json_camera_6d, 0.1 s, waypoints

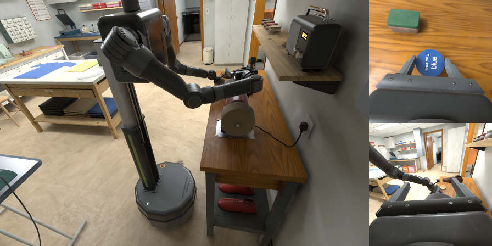R 292 -300 973, -14 -58 80, 99 -15 6, 110. L 359 -234 1381, 74 62 27, -21 59 -78, 74. Camera 1553, -9 -80 -59
{"right": {"position": [0.292, -0.300, 0.973], "rotation": [-0.087, -0.801, -0.593, 0.986, -0.155, 0.064], "gripper": 0.110}, "left": {"position": [0.359, -0.234, 1.381], "rotation": [0.636, -0.518, -0.572, -0.213, 0.594, -0.776], "gripper": 0.074}}

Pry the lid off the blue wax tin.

{"right": {"position": [0.293, -0.300, 0.974], "rotation": [-0.088, -0.801, -0.593, 0.986, -0.155, 0.063], "gripper": 0.110}, "left": {"position": [0.361, -0.270, 1.345], "rotation": [0.624, -0.487, -0.612, -0.285, 0.587, -0.758], "gripper": 0.065}}
